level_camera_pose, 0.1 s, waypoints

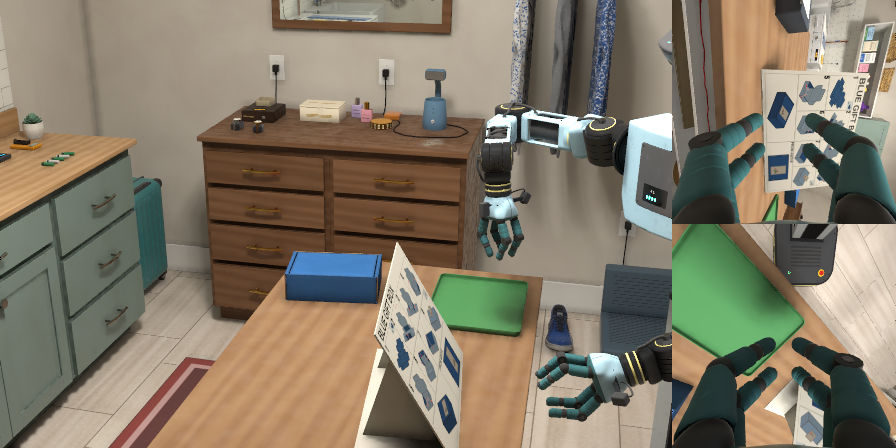R 372 793 1879, 7 99 -12, 51 -14 -85, 16, tips 19 -16 131, 19 16 131, -19 16 131, -19 -15 131. L 374 853 1366, -92 37 9, -37 -93 4, 43, tips 19 30 131, 19 -29 131, -19 -29 131, -19 29 131. Base. Camera 1842, 0 36 93, 100 1 0
R593698720507599488551486415016t500500500i500500500m500500500r500500500 L593713591408537509463407504043t500500500i500500500m500500500r500500500 B500500500

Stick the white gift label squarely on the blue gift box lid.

R593698720508599489551487415016t500501500m500499499 L593713592408538508462407503042t500500499 B591583470
